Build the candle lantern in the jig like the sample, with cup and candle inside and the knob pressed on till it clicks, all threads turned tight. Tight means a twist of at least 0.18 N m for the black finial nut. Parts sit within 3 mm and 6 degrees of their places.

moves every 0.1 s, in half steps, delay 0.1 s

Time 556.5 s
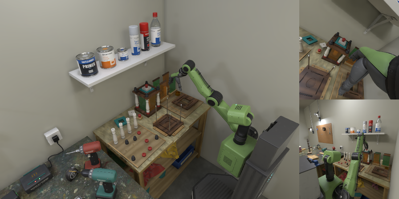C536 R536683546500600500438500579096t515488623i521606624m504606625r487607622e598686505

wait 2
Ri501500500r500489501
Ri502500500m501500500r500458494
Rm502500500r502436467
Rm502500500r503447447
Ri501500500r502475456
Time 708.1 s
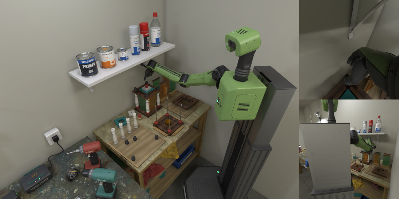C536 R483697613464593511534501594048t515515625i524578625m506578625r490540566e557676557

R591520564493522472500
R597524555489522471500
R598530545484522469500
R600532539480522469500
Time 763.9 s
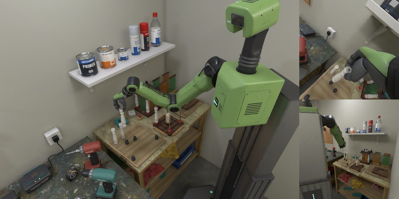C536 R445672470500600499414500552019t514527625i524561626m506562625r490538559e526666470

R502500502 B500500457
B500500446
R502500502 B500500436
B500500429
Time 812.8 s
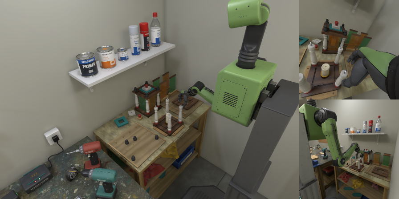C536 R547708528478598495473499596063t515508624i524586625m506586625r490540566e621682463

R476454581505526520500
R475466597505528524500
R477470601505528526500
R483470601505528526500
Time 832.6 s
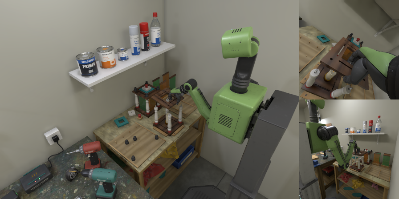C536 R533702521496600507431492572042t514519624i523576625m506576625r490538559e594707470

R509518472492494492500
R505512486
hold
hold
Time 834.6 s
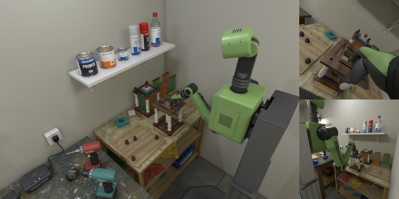C536 R534710515500600502428499569042t514519624i523576625m506576625r490538559e596709463

hold
hold
R500502500
R500504500
R502506500
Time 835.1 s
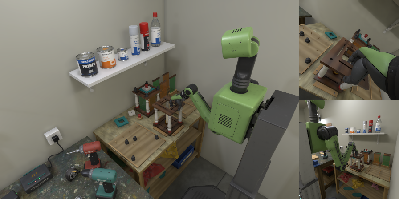C536 R534710515500600502428499569042t514519624i523576625m506576625r490538559e596709463

R502506500
R500508500
R500506500
R500506500
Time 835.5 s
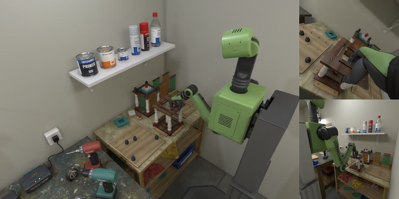C536 R535712515500600502428499569042t514519624i523576625m506576625r490538559e597709462

R500504500
hold
hold
hold
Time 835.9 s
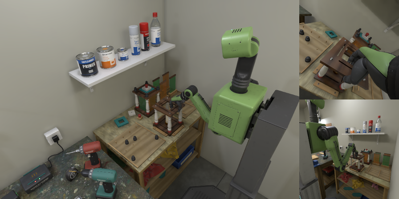C536 R535713515500600502428499569042t514519624i523576625m506576625r490538559e598710462

Rt501519496i499490498m500490497
Rt500499500i500499500m500499500
Rt500499500i500502500m500501500
Rt500498500i500503500m500503500
R500500498t500498500i500504500m500504500
Rt500491500i500507500m500508500r500500502
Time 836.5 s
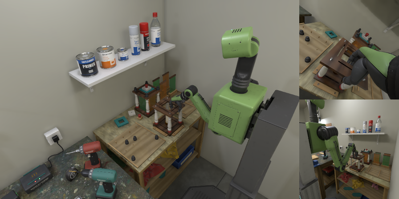C536 R534713515499600502428498569048t514516624i523579625m506579625r490538559e598710462

Rt501490500i500508500m500508500r500501504
Rt501493500i500505500m500505500r500501505
Rt501498500m500501500r500501504
Rr500501503
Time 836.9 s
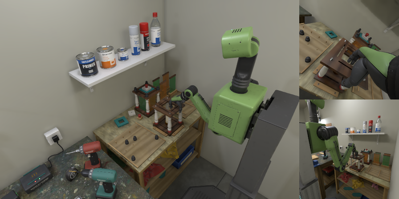C536 R534713515499600502428498569064t515507624i523586625m506586625r490539564e598710462

R500500500r500501502
hold
hold
hold
Rr500500501
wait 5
R500500502
hold
hold
hold
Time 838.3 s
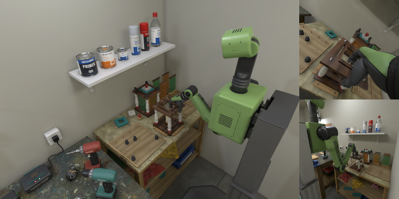C536 R534713515499600502428498569063t515508624i523586625m506585625r490540566e598710462

R500484500
R500470500
R500458500500502500500
R500460500
R500472500
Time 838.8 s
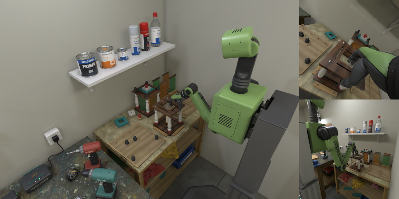C536 R535707515499600502428498570063t515508624i523586625m506585625r490540566e594708466

hold
hold
hold
hold
R506500510502506504500t500508500i500492500m500492500
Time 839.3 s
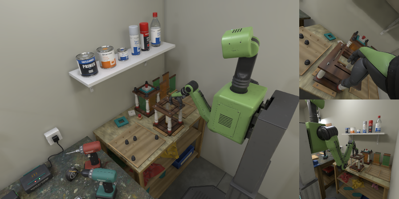C536 R535705515499600502428498570063t515508624i523586625m506585625r490540566e594708466

R515498523506516510500t500504500i500498500m500498500
R528496541511526517500t501516499i500493500m500493499r500501498
R537492550513532523500t500504500i500495500m500495500r500501500
R541486552515532529500t500504500i500495500
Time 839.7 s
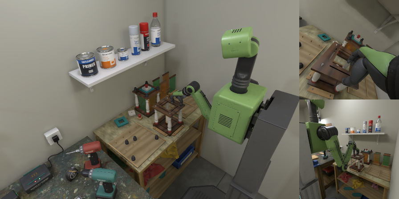C536 R537704520493600507436491577052t515514624i523582626m506581625r490540566e600709468

R538480548516528531500t499500500i500499500m500499500r500500501
R530480537513520527500t500515497i500493499m500494498r500500498
R521484523509512522500t500501500i500498500m500498500r500499500
R511490511505506512500t500507499i500494499m500494499r500500499
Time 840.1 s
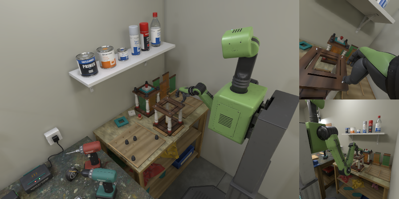C536 R544700530475595520457471585040t515521624i523576625m506576625r490541566e619707473

Rt500492501i500502500m500502501r500500501
Rt500495501
hold
hold
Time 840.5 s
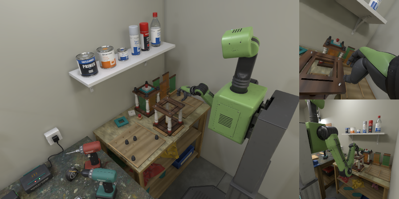C536 R545699531471593522461467586039t515520624i523574625m506574625r490541566e624706474

hold
hold
R500502500
hold
R502500500
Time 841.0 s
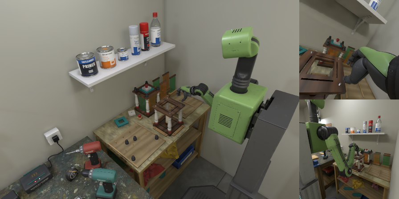C536 R545699531471593522461467586041t515519625i523575625m506575625r490541566e624706474

hold
hold
B500500502
B500500510
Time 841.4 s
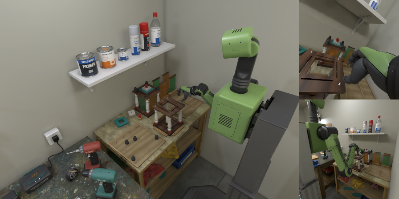C536 R546699531471593523461467586041t515519625i523575625m506575625r490541566e624706474

B500500521
R498500500 B500500533
R496500500 B500500543
B500500553
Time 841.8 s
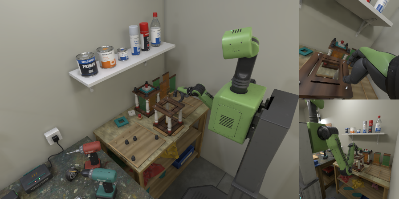C536 R537699528470593520455467583041t515519625i523575625m506575625r490541566e620706476

B500500562
B500500569
R498500498 B500500574
B500500578
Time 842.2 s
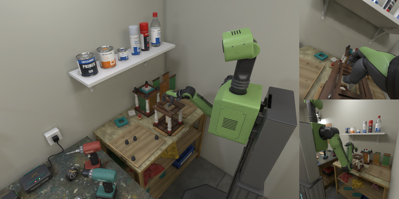C536 R515699515466593514440467573041t515519625i523575625m506575625r490541566e607706479

B500500581
B500500581
B500500581
B500500579
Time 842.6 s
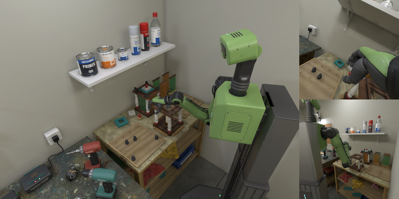C536 R491699493464593506425467557041t515519625i523575625m506575625r490541566e589706479

B500500576
B500500570
B500500563
B500500554
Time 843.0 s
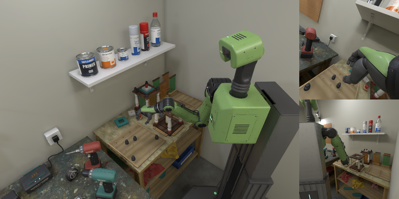C536 R474699468464593498414467539041t515519625i523575625m506575625r490541566e572706476

B500500545
B500500535
R502500502 B500500525
B500500513
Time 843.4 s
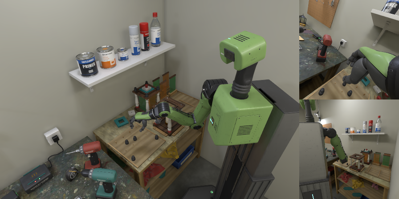C536 R467699452464593494410467528041t515519625i523575625m506575625r490541566e563706472

R502500502
hold
hold
hold
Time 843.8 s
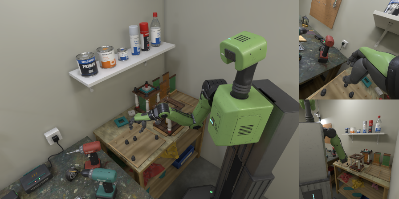C536 R467699451464593493410467527041t515519625i523575625m506575625r490541566e561706472

hold
R504516508500504496500
R511534519498508492500
R520558535497512486500
R528576545497516482500
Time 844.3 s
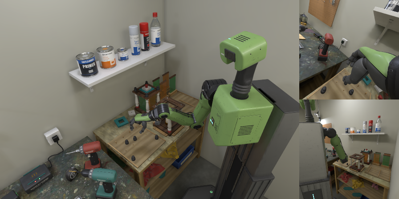C536 R468703453467594494409470530041t515519625i523575625m506575625r490541566e563706474

R537584552497518480500
R541584556497520480500
R545582560499522480500
R549580564499522480500
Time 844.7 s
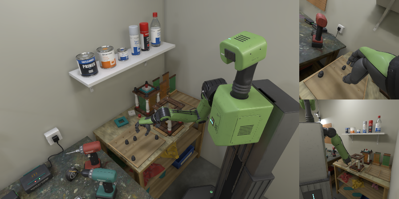C536 R475720463479598495411483542041t515519625i523575625m506575625r490541566e572703483

R553574565501522482500
R555570565501522484500
R557564565503522484500
R555556563503520486500
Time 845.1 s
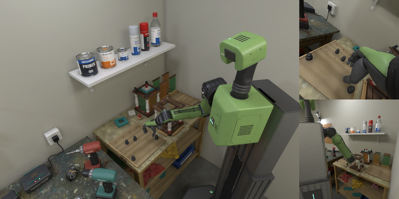C536 R487736477491600497417494556041t515519625i523575625m506575625r490541566e581697492

R545542550503516490500
R532528536504510492500
R517514519
hold
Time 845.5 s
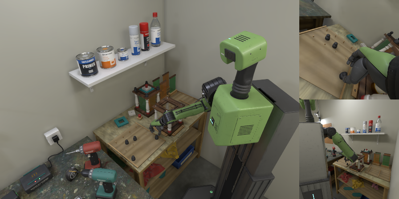C536 R497746488499600500424500565041t515519625i523575625m506575625r490541566e586691498

hold
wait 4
R500498498
hold
R500500498
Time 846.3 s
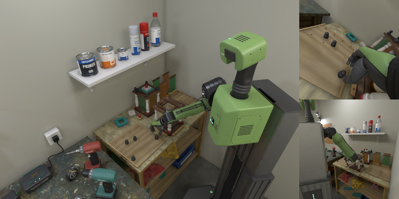C536 R498746488500600500424500565041t515519625i523575625m506575625r490541566e587691498

hold
hold
R500516500500494500500
R500534500500486500500
R502546500500480500500
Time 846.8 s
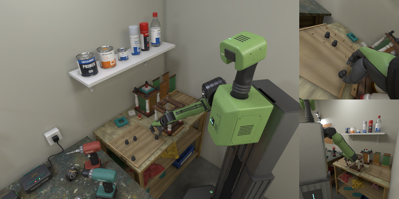C536 R498748488500600500422500563041t515519625i523575625m506575625r490541566e587691498

R500546500500480500500
R500540500500484500500
R500530498500490500500
R500516500
